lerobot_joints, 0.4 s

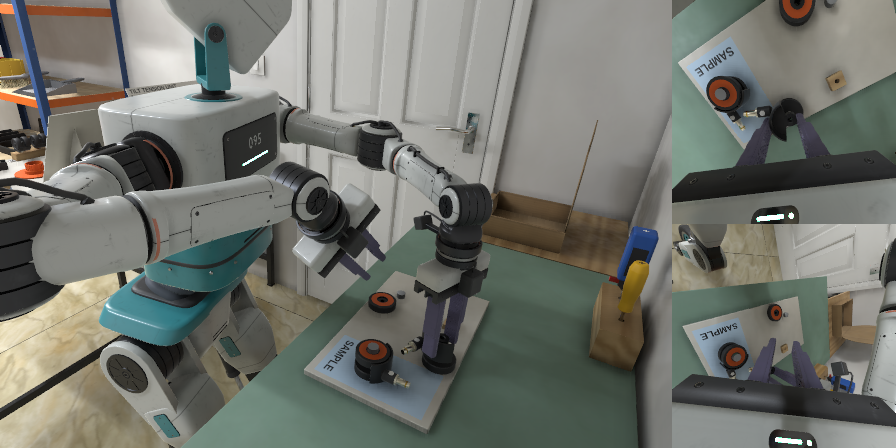R joints 113 64 -108 132 -77 40 -82, 396 -74 997, 24 67 -71, 46 56 69, 30. L joints 88 -12 -90 45 88 -89 22, 533 -79 871, 0 0 -100, 56 83 0, 46. Torso joints 323. Base. Camera 519 -706 1372, -26 87 -43, 95 30 4
{"right_j1.pos": 112.8, "right_j2.pos": 63.9, "right_j3.pos": -108.3, "right_j4.pos": 132.0, "right_j5.pos": -76.9, "right_j6.pos": 40.3, "right_j7.pos": -81.9, "right_grip.pos": 24, "left_j1.pos": 88.0, "left_j2.pos": -11.7, "left_j3.pos": -90.3, "left_j4.pos": 44.6, "left_j5.pos": 88.4, "left_j6.pos": -88.9, "left_j7.pos": 22.3, "left_grip.pos": 36, "t1.pos": 323.2, "forward.pos": 0.0, "left.pos": 0.0, "turn_left.pos": 0.0}

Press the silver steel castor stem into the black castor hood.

{"right_j1.pos": 112.8, "right_j2.pos": 63.8, "right_j3.pos": -108.3, "right_j4.pos": 132.0, "right_j5.pos": -76.9, "right_j6.pos": 40.3, "right_j7.pos": -81.9, "right_grip.pos": 24, "left_j1.pos": 87.6, "left_j2.pos": -11.7, "left_j3.pos": -90.4, "left_j4.pos": 44.5, "left_j5.pos": 88.1, "left_j6.pos": -88.5, "left_j7.pos": 22.3, "left_grip.pos": 28, "t1.pos": 323.2, "forward.pos": -0.2, "left.pos": -0.1, "turn_left.pos": 0.0}
